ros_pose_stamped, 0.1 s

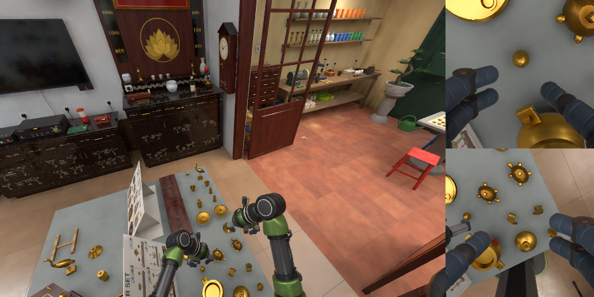R 463 -128 1146, 17 -2 -99, -9 -100 0, 53, tips 0 -36 145, 12 35 146, -12 34 146. L 447 59 907, 0 0 -100, -7 -100 0, 38, tips 0 28 146, 12 -27 146, -12 -27 147. Base. Head -6 38. Camera 119 -10 1841, 78 -9 -61, -11 -99 0
right_pose: {position: {x: 0.4630, y: -0.1277, z: 1.1463}, orientation: {x: 0.995, y: -0.046, z: 0.085, w: 0.006}}
right_gripper: {position: 0.0530}
right_thumb: {thumb_x: 0.0000, thumb_y: -0.0356, thumb_z: 0.1452}
right_index: {index_x: 0.0115, index_y: 0.0346, index_z: 0.1465}
right_middle: {middle_x: -0.0115, middle_y: 0.0344, middle_z: 0.1463}
left_pose: {position: {x: 0.4466, y: 0.0587, z: 0.9075}, orientation: {x: -0.999, y: 0.033, z: -0.002, w: 0.000}}
left_gripper: {position: 0.0376}
left_thumb: {thumb_x: 0.0000, thumb_y: 0.0277, thumb_z: 0.1456}
left_index: {index_x: 0.0115, index_y: -0.0272, index_z: 0.1463}
left_middle: {middle_x: -0.0115, middle_y: -0.0266, middle_z: 0.1465}
base: {forward: 0.0000, left: 0.0000, turn_left: 0.000}
head: {pan: -0.110, tilt: 0.660}

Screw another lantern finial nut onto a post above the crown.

right_pose: {position: {x: 0.4631, y: -0.1277, z: 1.1462}, orientation: {x: 0.995, y: -0.046, z: 0.085, w: 0.006}}
right_gripper: {position: 0.0534}
right_index: {index_x: 0.0115, index_y: 0.0349, index_z: 0.1465}
right_middle: {middle_x: -0.0115, middle_y: 0.0347, middle_z: 0.1463}
left_pose: {position: {x: 0.4456, y: 0.0588, z: 0.8759}, orientation: {x: -1.000, y: 0.025, z: -0.002, w: 0.000}}
left_thumb: {thumb_x: 0.0000, thumb_y: 0.0278, thumb_z: 0.1455}
left_index: {index_x: 0.0115, index_y: -0.0273, index_z: 0.1462}
left_middle: {middle_x: -0.0115, middle_y: -0.0259, middle_z: 0.1464}
base: {forward: 0.0001, left: -0.0001, turn_left: 0.000}
